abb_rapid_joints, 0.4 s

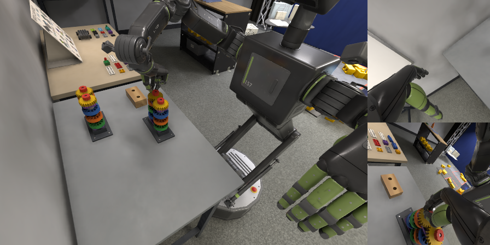R joints 122 18 -126 73 -49 115 10, 456 -198 181, 0 -3 -100, -84 -54 2, 0, tips 18 43 121, 23 54 124, 6 61 124, -10 43 56, -22 42 51. L joints 117 71 -74 112 90 -97 40, 418 326 309, 0 0 -100, -100 0 0, 96, tips 15 12 123, 21 -106 124, 4 -106 125, -13 -107 122, -28 -104 102. Torso joints 337. Base. Camera 669 310 565, -42 -57 -71, -84 53 7
T_ROB_R: MoveAbsJ [121.7,18.2,-126.2,73.5,-48.6,115.4,9.6], vmax, fine, tool0;
T_ROB_R: g_MoveTo 0.0;
T_ROB_R: Set_thumb [17.8,43.0,121.2];
T_ROB_R: Set_index [22.8,54.3,123.8];
T_ROB_R: Set_middle [6.1,60.7,124.3];
T_ROB_R: Set_ring [-10.2,43.1,55.9];
T_ROB_R: Set_little [-21.8,41.6,51.3];
T_ROB_L: MoveAbsJ [117.1,71.0,-74.1,111.7,89.6,-97.2,40.2], vmax, fine, tool0;
T_ROB_L: g_MoveTo 96.0;
T_ROB_L: Set_thumb [15.1,12.0,123.1];
T_ROB_L: Set_index [21.1,-105.6,124.2];
T_ROB_L: Set_middle [4.0,-106.2,125.3];
T_ROB_L: Set_ring [-12.5,-106.9,121.5];
T_ROB_L: Set_little [-28.1,-104.4,102.2];
Set_torso [336.7];
Set_base [0.0,0.0,0.0];

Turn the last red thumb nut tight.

T_ROB_R: MoveAbsJ [121.8,18.3,-126.0,73.8,-48.7,115.1,9.4], vmax, fine, tool0;
T_ROB_R: g_MoveTo 24.1;
T_ROB_R: Set_thumb [14.7,24.8,124.3];
T_ROB_R: Set_index [23.7,69.7,125.8];
T_ROB_R: Set_middle [6.4,69.5,125.0];
T_ROB_R: Set_ring [-10.1,40.9,64.2];
T_ROB_R: Set_little [-21.8,40.7,56.4];
T_ROB_L: MoveAbsJ [117.1,71.1,-74.1,111.7,89.6,-97.2,40.2], vmax, fine, tool0;
Set_base [0.0,-0.2,0.0];
